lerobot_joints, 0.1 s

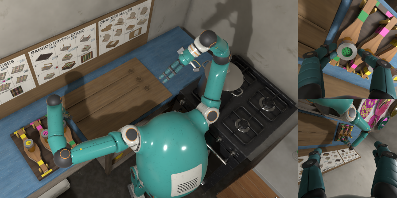R joints 168 53 -50 80 -37 92 154, 181 37 636, 0 67 -75, -64 58 51, 126, tips 0 -75 146, 12 74 147, -12 74 147. L joints 133 126 -107 110 -78 92 146, 345 525 145, -1 -2 -100, -72 69 -1, 51, tips 0 34 145, 12 -33 146, -12 -33 146. Torso joints 401. Base. Camera -459 524 1600, 46 -31 -83, -37 -92 13
{"right_j1.pos": 168.4, "right_j2.pos": 53.0, "right_j3.pos": -50.3, "right_j4.pos": 79.9, "right_j5.pos": -36.6, "right_j6.pos": 92.4, "right_j7.pos": 154.2, "right_grip.pos": 100, "right_thumb_x.pos": 0.0, "right_thumb_y.pos": -74.9, "right_thumb_z.pos": 145.6, "right_index_x.pos": 11.5, "right_index_y.pos": 73.7, "right_index_z.pos": 146.7, "right_middle_x.pos": -11.5, "right_middle_y.pos": 73.7, "right_middle_z.pos": 146.7, "left_j1.pos": 132.9, "left_j2.pos": 125.9, "left_j3.pos": -106.5, "left_j4.pos": 109.8, "left_j5.pos": -78.4, "left_j6.pos": 91.9, "left_j7.pos": 145.7, "left_grip.pos": 40, "left_thumb_x.pos": 0.0, "left_thumb_y.pos": 34.5, "left_thumb_z.pos": 145.1, "left_index_x.pos": 11.5, "left_index_y.pos": -33.4, "left_index_z.pos": 146.1, "left_middle_x.pos": -11.5, "left_middle_y.pos": -33.2, "left_middle_z.pos": 146.4, "t1.pos": 400.7, "forward.pos": 0.0, "left.pos": 0.0, "turn_left.pos": 0.0}

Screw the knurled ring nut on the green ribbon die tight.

{"right_j1.pos": 168.4, "right_j2.pos": 53.0, "right_j3.pos": -50.3, "right_j4.pos": 79.9, "right_j5.pos": -36.6, "right_j6.pos": 92.4, "right_j7.pos": 154.2, "right_grip.pos": 100, "right_thumb_x.pos": 0.0, "right_thumb_y.pos": -74.9, "right_thumb_z.pos": 145.6, "right_index_x.pos": 11.5, "right_index_y.pos": 73.6, "right_index_z.pos": 146.8, "right_middle_x.pos": -11.5, "right_middle_y.pos": 73.6, "right_middle_z.pos": 146.8, "left_j1.pos": 132.8, "left_j2.pos": 125.9, "left_j3.pos": -106.5, "left_j4.pos": 109.8, "left_j5.pos": -78.4, "left_j6.pos": 91.8, "left_j7.pos": 145.7, "left_grip.pos": 39, "left_thumb_x.pos": 0.0, "left_thumb_y.pos": 32.5, "left_thumb_z.pos": 145.1, "left_index_x.pos": 11.5, "left_index_y.pos": -31.6, "left_index_z.pos": 146.1, "left_middle_x.pos": -11.5, "left_middle_y.pos": -31.4, "left_middle_z.pos": 146.4, "t1.pos": 400.7, "forward.pos": 0.0, "left.pos": 0.0, "turn_left.pos": 0.0}
